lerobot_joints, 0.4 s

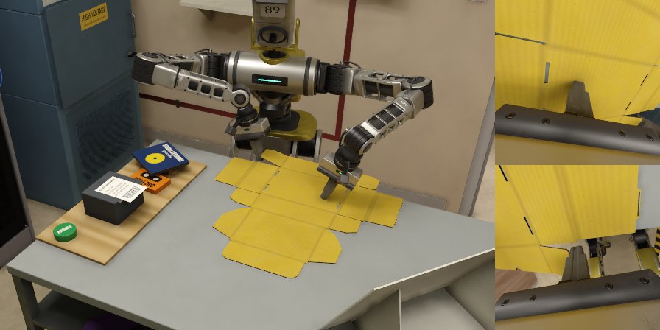R joints 109 26 -104 131 -89 57 117, 292 8 11, 7 33 -94, -20 -92 -34, 0. L joints 110 54 -115 93 -59 74 19, 459 231 16, -7 -34 -94, -20 -92 35, 0. Torso joints 279. Camera 1773 284 933, -83 -18 -54, -22 98 1
{"right_j1.pos": 109.4, "right_j2.pos": 26.4, "right_j3.pos": -104.4, "right_j4.pos": 130.7, "right_j5.pos": -89.1, "right_j6.pos": 56.9, "right_j7.pos": 116.8, "right_grip.pos": 0, "left_j1.pos": 110.2, "left_j2.pos": 54.0, "left_j3.pos": -114.8, "left_j4.pos": 93.1, "left_j5.pos": -59.3, "left_j6.pos": 73.7, "left_j7.pos": 19.4, "left_grip.pos": 0, "t1.pos": 279.2}

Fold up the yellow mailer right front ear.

{"right_j1.pos": 113.7, "right_j2.pos": 15.1, "right_j3.pos": -97.6, "right_j4.pos": 117.7, "right_j5.pos": -78.0, "right_j6.pos": 60.5, "right_j7.pos": 114.1, "right_grip.pos": 0, "left_j1.pos": 109.8, "left_j2.pos": 54.0, "left_j3.pos": -115.2, "left_j4.pos": 93.2, "left_j5.pos": -59.6, "left_j6.pos": 73.4, "left_j7.pos": 19.4, "left_grip.pos": 0, "t1.pos": 278.4}
